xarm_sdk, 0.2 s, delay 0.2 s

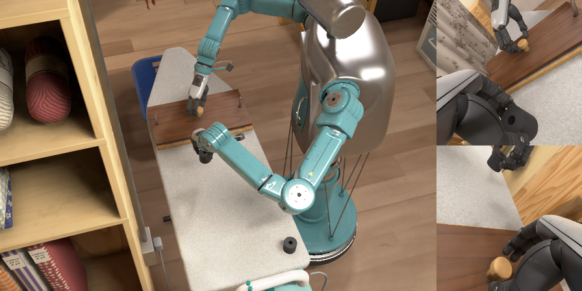R 501 -12 951, 1 2 -100, 50 87 2, 42, tips 15 19 124, 21 75 126, 4 75 125. L 480 233 990, -1 -1 -100, -51 86 0, 29, tips 16 -22 124, 22 -68 126, 4 -65 125. Base. Camera 439 1228 2224, 0 -64 -77, -100 1 -1
right.set_servo_cartesian([501.1, -12.3, 950.7, 178.6, -0.1, 150.0])
right.set_gripper_position(370)
right.move_thumb(14.9, 18.6, 124.0)
right.move_index(21.3, 75.4, 125.6)
right.move_middle(4.1, 75.4, 125.1)
left.set_servo_cartesian([479.9, 233.4, 989.7, -179.9, -0.5, -149.2])
left.set_gripper_position(257)
left.move_thumb(15.8, -22.2, 124.2)
left.move_index(21.8, -67.7, 125.7)
left.move_middle(3.7, -64.9, 125.5)
base.move(0.0, 0.0, 0.0)

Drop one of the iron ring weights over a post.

right.set_servo_cartesian([495.9, -48.1, 1016.2, 178.6, 0.0, 150.4])
right.set_gripper_position(372)
right.move_thumb(14.9, 18.4, 124.0)
right.move_index(21.3, 75.8, 125.8)
right.move_middle(4.1, 75.3, 125.1)
left.set_servo_cartesian([528.9, 175.0, 1004.1, -179.9, -0.1, -142.0])
left.set_gripper_position(126)
left.move_thumb(18.2, -45.7, 117.7)
left.move_index(20.5, -50.1, 120.2)
left.move_middle(4.1, -59.9, 123.9)
base.move(0.1, 0.0, 0.0)
